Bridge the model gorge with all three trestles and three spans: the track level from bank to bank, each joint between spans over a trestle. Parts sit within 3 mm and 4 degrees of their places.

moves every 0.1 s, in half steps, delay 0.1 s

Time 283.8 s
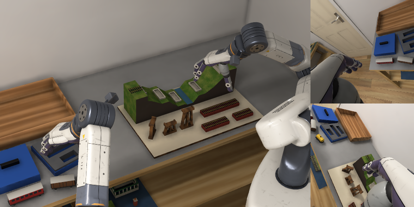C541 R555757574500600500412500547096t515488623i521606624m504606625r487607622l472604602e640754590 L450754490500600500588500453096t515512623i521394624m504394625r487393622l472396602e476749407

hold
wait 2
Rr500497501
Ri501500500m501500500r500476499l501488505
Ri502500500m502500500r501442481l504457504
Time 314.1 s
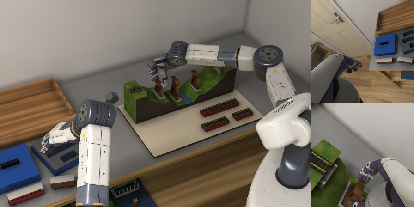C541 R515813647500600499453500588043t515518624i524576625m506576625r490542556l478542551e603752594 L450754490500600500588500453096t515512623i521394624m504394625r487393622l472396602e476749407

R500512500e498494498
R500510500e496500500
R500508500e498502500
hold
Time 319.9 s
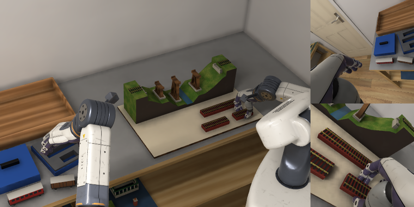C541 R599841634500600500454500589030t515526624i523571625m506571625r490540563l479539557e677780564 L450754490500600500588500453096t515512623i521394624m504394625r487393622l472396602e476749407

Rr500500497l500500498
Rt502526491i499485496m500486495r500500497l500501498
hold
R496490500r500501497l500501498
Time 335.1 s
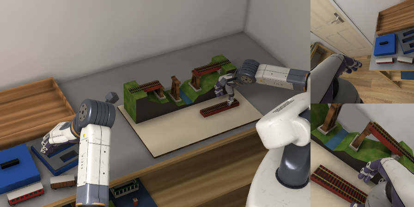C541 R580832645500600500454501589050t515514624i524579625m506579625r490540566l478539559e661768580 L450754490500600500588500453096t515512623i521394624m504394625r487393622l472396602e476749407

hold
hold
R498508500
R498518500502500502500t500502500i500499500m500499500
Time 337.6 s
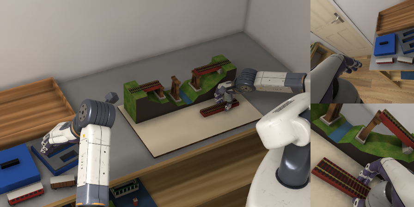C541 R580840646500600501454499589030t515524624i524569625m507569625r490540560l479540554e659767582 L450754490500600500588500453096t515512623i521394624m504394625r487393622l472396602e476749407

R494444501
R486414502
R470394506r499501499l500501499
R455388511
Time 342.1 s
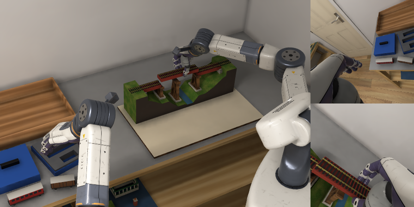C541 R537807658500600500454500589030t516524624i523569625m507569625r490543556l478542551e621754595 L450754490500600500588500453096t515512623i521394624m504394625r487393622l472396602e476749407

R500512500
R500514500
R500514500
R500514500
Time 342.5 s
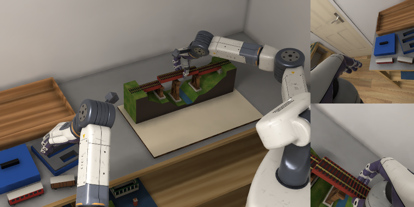C541 R537809658500600501454499589030t516524624i523569625m507569625r490543556l478542551e620754595 L450754490500600500588500453096t515512623i521394624m504394625r487393622l472396602e476749407

R500514500
R500516500
R500514500
R500514500t502528490m499487495
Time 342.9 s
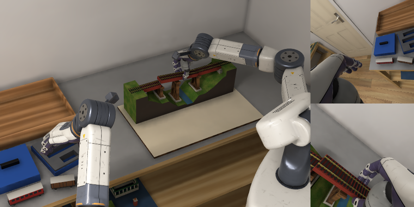C541 R537811658500600501454499589030t515524624i523569625m507569625r490543556l478542551e620755595 L450754490500600500588500453096t515512623i521394624m504394625r487393622l472396602e476749407

R500514500
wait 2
R500504500
R500494500
R500484502
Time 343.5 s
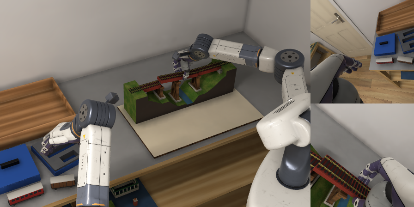C541 R537812658499600501455499589030t515525624i523569625m506569625r490543556l478542551e620755595 L450754490500600500588500453096t515512623i521394624m504394625r487393622l472396602e476749407

R500476500
R500476500
R500482498
hold
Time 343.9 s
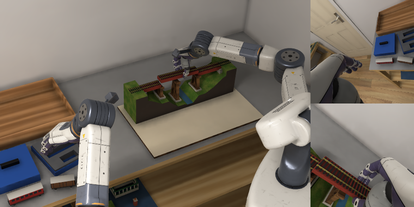C541 R537808658500600501454499589030t515525624i523569625m506569625r490543556l478542551e621755595 L450754490500600500588500453096t515512623i521394624m504394625r487393622l472396602e476749407

hold
hold
hold
R506500503502498500500
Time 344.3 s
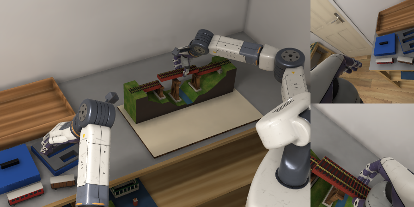C541 R537807658500600501454499589030t515525624i523569625m506569625r490543556l478542551e620754595 L450754490500600500588500453096t515512623i521394624m504394625r487393622l472396602e476749407

R513500505504496498500
R513500505
hold
hold
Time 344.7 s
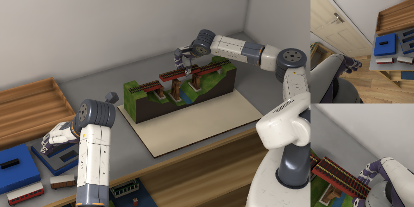C541 R539807659501600503453498588030t515525624i523569625m506569625r490543556l478542551e622755594 L450754490500600500588500453096t515512623i521394624m504394625r487393622l472396602e476749407

hold
R498502500e500492498
R498504500
R498508500i499487497
R500512500
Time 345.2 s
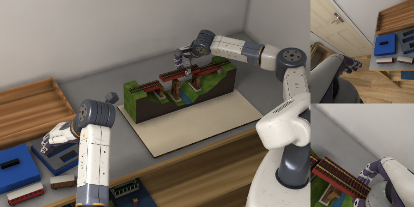C541 R538808659501600503453498588030t515525624i523569625m506569625r490543556l478542551e622754594 L450754490500600500588500453096t515512623i521394624m504394625r487393622l472396602e476749407

R502514500
R502514500
R500516500
R500516500
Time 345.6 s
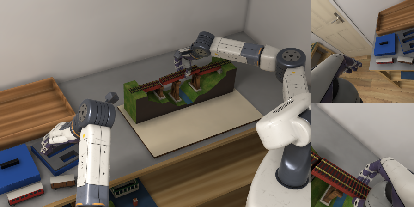C541 R538810659501600503453498588030t515525624i523569625m506569625r490543556l478542551e622754594 L450754490500600500588500453096t515512623i521394624m504394625r487393622l472396602e476749407

R500518500
R500522502
hold
hold
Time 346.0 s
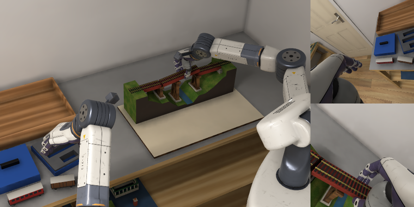C541 R538811659500600503453497588030t515525624i523569625m506569625r490543556l478542551e621755595 L451754489500600500588500453096t515512623i521394624m504394625r487393622l472396602e476749407

hold
R502510502
R502500502
R500490502
R500482500
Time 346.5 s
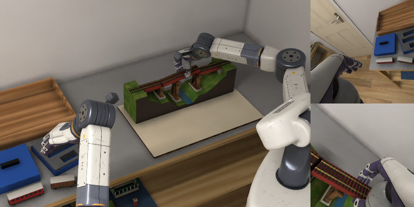C541 R538811659501600503453498588030t515525624i523569625m506569625r490543556l478542551e621755595 L450754490500600500588500453096t515512623i521394624m504394625r487393622l472396602e476749407

R500478500
R500482498
hold
hold
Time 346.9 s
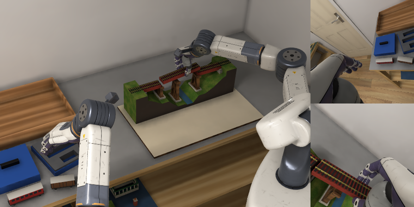C541 R538807659501600503453498588030t515525624i523569625m506569625r490543556l478542551e622754594 L450754490500600500588500453096t515512623i521394624m504394625r487393622l472396602e476749407

hold
hold
hold
R502500500499502506500
R504500502497502512500
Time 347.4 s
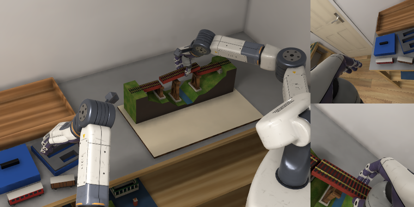C541 R538807659501600503453498588030t515525624i523569625m506569625r490543556l478542551e622754594 L450754490500600500588500453096t515512623i521394624m504394625r487393622l472396602e476749407

R504500502496500515500
R502498500495500513500
R502498500497500508500
hold
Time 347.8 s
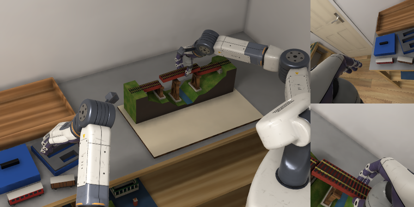C541 R539807659493600500454497589030t515525624i523569625m506569625r490543556l478542551e625755594 L450754490500600500588500453096t515512623i521394624m504394625r487393622l472396602e476749407

R500500500
hold
hold
R500502500
R500506500
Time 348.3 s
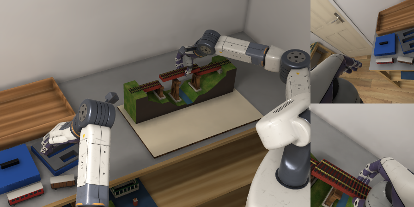C541 R539807659491600500454496589030t515525624i523569625m506569625r490543556l478542551e625755594 L450754490500600500588500453096t515512623i521394624m504394625r487393622l472396602e476749407

R500510500
R500512500
R500514498
R500516498
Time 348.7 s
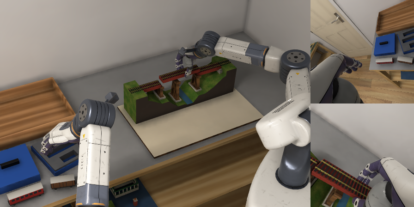C541 R539809659491600500454496589030t515525624i523569625m506569625r490543556l478542551e625756594 L450754490500600500588500453096t515512623i521394624m504394625r487393622l472396602e476749407

R500516500t503527491i499486496m499487496
R500516500
R500518500
R500522502
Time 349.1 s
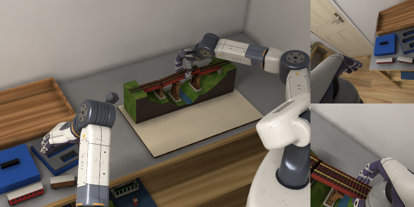C541 R538811659491600500454496589030t515525624i524569625m506570625r490543556l478542551e625756594 L450754490500600500588500453096t515512623i521394624m504394625r487393622l472396602e476749407

hold
hold
hold
R502510502
R502500500
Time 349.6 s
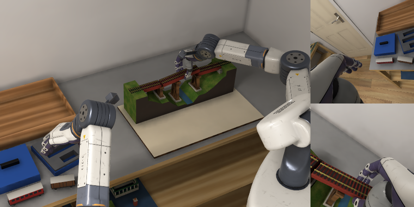C541 R538811659491600501454495589030t515525624i524569625m506569625r490543556l478542551e625756594 L451754489500600500588500453096t515512623i521394624m504394625r487393622l472396602e476749407

R500490500
R500482500
R500478500
R500482500
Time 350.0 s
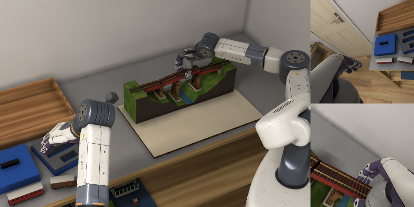C541 R538810659492600500454496589030t515525624i524569625m506570625r490543556l478542551e625756594 L450754490500600500588500453096t515512623i521394624m504394625r487393622l472396602e476749407

hold
hold
hold
hold
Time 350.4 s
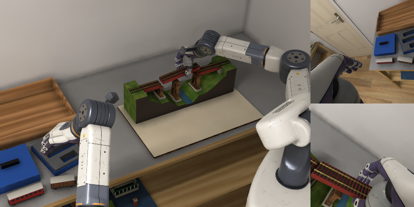C541 R538808659491600500454496589030t515525624i524569625m506570625r490543556l478542551e625756594 L450754490500600500588500453096t515512623i521394624m504394625r487393622l472396602e476749407

hold
R498500498498500504500
R496500497497500508500
R496502497495500511500
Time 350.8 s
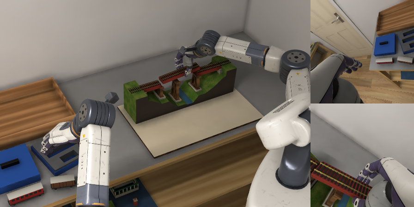C541 R538808659490599499454496589030t515525624i524569625m506570625r490543556l478542551e625756594 L450754490500600500588500453096t515512623i521394624m504394625r487393622l472396602e476749407

R496500497495500511500
R496500497495500509500
R496500497495500509500
R496504498495500509500
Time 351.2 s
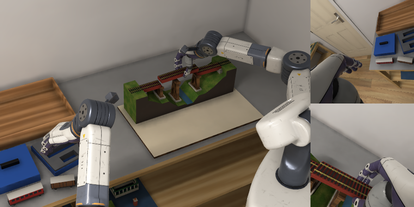C541 R537808658484599496454496589030t515525624i524569625m506570625r490543556l478542551e627756594 L450754490500600500588500453096t515512623i521394624m504394625r487393622l472396602e476749407

R500506500497500508500
R500508500497500506500
R502508500497500506500
R502508500497500506500
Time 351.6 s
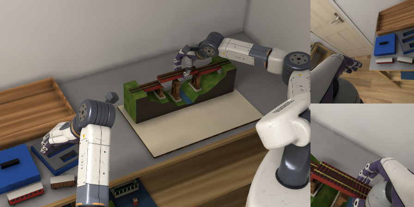C541 R536809658479598494454496589030t515525624i524569625m506570625r490543556l478542551e628757594 L450754490500600500588500453096t515512623i521394624m504394625r487393622l472396602e476749407

R502506502497500506500
hold
R502502502
hold
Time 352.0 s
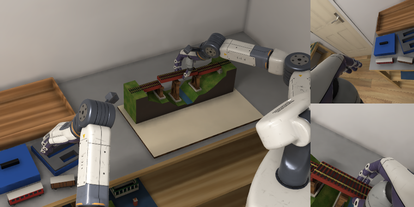C541 R537810658476597492454496589030t515525624i524569625m506570625r490543556l478542551e629758594 L450754490500600500588500453096t515512623i521394624m504394625r487393622l472396602e476749407

R504500502
hold
R504500502
hold
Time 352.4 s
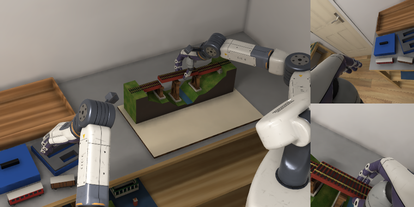C541 R537810658476597492454496589030t515525624i524569625m506570625r490543556l478542551e629758594 L450754490500600500588500453096t515512623i521394624m504394625r487393622l472396602e476749407

hold
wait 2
R500502500502502498500i498485496
R498502500503502496500
R498504498503500494500
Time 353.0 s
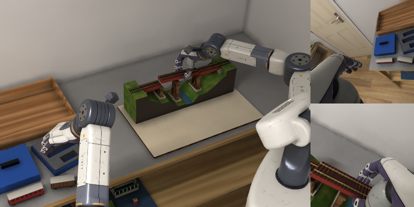C541 R538811658476597493455496589030t515525624i524569625m506570625r490543556l478542551e629758594 L450754490500600500588500453096t515512623i521394624m504394625r487393622l472396602e476749407

R498502498503500494500
R500504500
R500502500503500496500
R500504500502500496500
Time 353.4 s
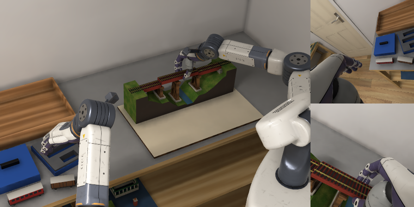C541 R537811658480598495455495589030t515525624i524569625m506570625r490543556l478542551e628758594 L450754490500600500588500453096t515512623i521394624m504394625r487393622l472396602e476749407

R498506498
R500510500
R500512500
R500510500
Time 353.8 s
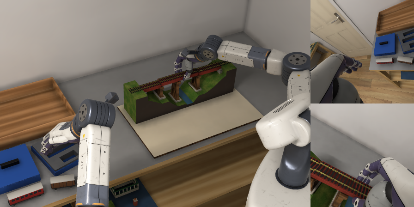C541 R537813658481598495455496589030t515525624i524569625m506570625r490543556l478542551e627758594 L450754490500600500588500453096t515512623i521394624m504394625r487393622l472396602e476749407

R500506500
hold
hold
Rt501514497i499492498m500493498
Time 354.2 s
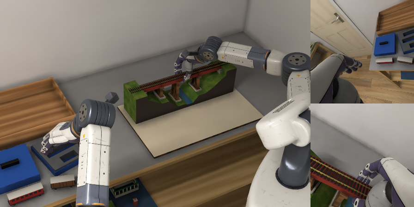C541 R537814658481598495455496589030t515525624i524569625m506570625r490543556l478542551e627758594 L450754490500600500588500453096t515512623i521394624m504394625r487393622l472396602e476749407

Rt501500500i500499500m500499500
Rt500498500i500502500m500502500
Rt500496500i500504500m500504500
Rt500494500i500507500m500507500r500499502l500499501
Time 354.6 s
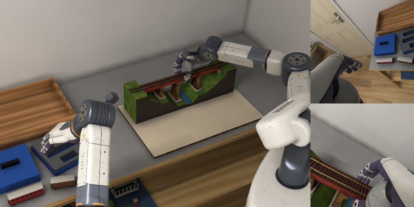C541 R537814658481598495455496589034t515522624i524571625m506571626r490543556l478542551e627758594 L450754490500600500588500453096t515512623i521394624m504394625r487393622l472396602e476749407

Rt500494500m500505500r500497503l500499504
Rt500497500i500503500r500499505l500499503
Rm501500500r500499503l501499505
R500490500i500499500r500500502l501499504
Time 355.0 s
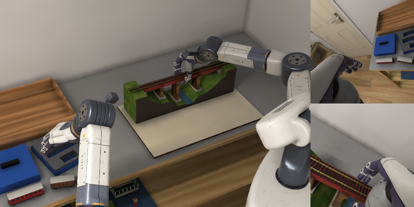C541 R537814658481598495455496589045t515517624i524577625m506577625r490541560l478540554e627758594 L450754490500600500588500453096t515512623i521394624m504394625r487393622l472396602e476749407

R500474500r500501504l501499504
R503448494t500492500i500508500m500508500r500500504
R510422481i500508500e520480496
R521410459t500489500i500511500m500511500l500500501
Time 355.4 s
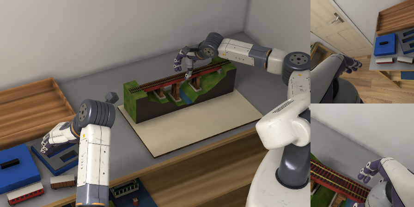C541 R538808657481598495455496589051t515514624i524580626m507580626r490541564l479539559e628757594 L450754490500600500588500453096t515512623i521394624m504394625r487393622l472396602e476749407

R535416435t500489500i500510500m500511500r500499501
R546432414t500491500i500509500r500499501
R551448403t500488500i500512500m500511500
R553460401i500508500r500500501
